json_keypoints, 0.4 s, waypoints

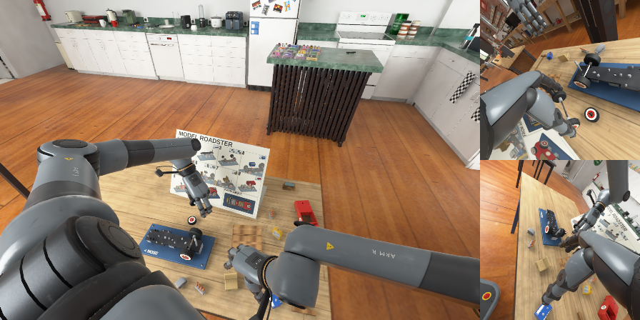R 282 167 176, -1 1 -100, 18 98 1, 96, tips 17 -13 122, 29 106 123, 6 107 125, -18 107 121. L 404 484 100, 1 1 -100, 14 99 1, 80, tips 17 3 125, 28 -95 127, 6 -93 125, -13 -42 56. Base. Head 38 41. Camera 117 53 757, 59 47 -66, 62 -79 0
{"right": {"points": [282.4, 165.9, 295.9, 271.3, 110.0, 175.4, 292.0, 224.1, 176.4], "thumb": [16.8, -12.7, 121.9], "index": [29.1, 106.0, 123.5], "middle": [5.6, 107.0, 124.6], "ring": [-18.0, 106.8, 121.1]}, "left": {"points": [402.8, 482.4, 219.6, 411.4, 533.2, 100.2, 397.3, 434.2, 99.0], "thumb": [16.9, 2.6, 124.6], "index": [27.9, -94.6, 126.7], "middle": [5.6, -93.0, 124.5], "ring": [-13.5, -42.2, 56.4]}, "base": [0.0, 0.0, 0.000], "head": [0.666, 0.714]}

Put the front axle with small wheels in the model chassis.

{"right": {"points": [282.2, 165.7, 296.0, 271.0, 109.7, 175.6, 291.8, 223.9, 176.5], "index": [29.1, 105.9, 123.5]}, "left": {"points": [334.4, 530.6, 221.9, 358.2, 567.3, 102.5, 311.5, 497.0, 101.4], "thumb": [16.8, -11.9, 126.4], "index": [28.0, -92.1, 127.4], "middle": [5.6, -78.8, 123.4], "ring": [-13.5, -43.2, 56.4]}}
